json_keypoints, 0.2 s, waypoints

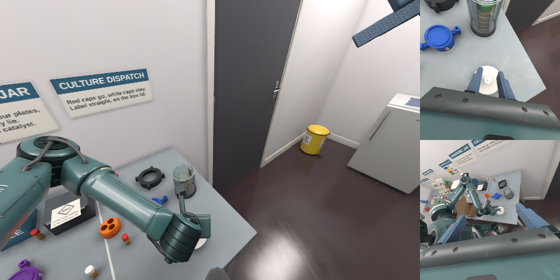R 379 -205 580, 18 77 -62, 83 -45 -32, 110. L 375 69 89, 58 4 -81, 5 -100 -1, 32. Base. Head 2 34. Camera 118 4 566, 83 3 -56, 4 -100 0
{"right": {"points": [357.2, -297.3, 653.5, 324.8, -176.0, 600.1, 433.3, -234.7, 559.1]}, "left": {"points": [304.5, 64.7, 186.4, 375.9, 43.3, 88.8, 373.1, 95.1, 89.2]}, "base": [0.0, 0.0, 0.000], "head": [0.040, 0.599]}

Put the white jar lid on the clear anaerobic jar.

{"right": {"points": [357.8, -297.4, 653.7, 325.4, -176.0, 600.4, 433.8, -234.8, 559.3]}, "left": {"points": [299.6, 62.4, 165.4, 371.3, 36.1, 67.8, 367.9, 97.9, 68.3]}, "base": [0.0, 0.0, -0.001]}
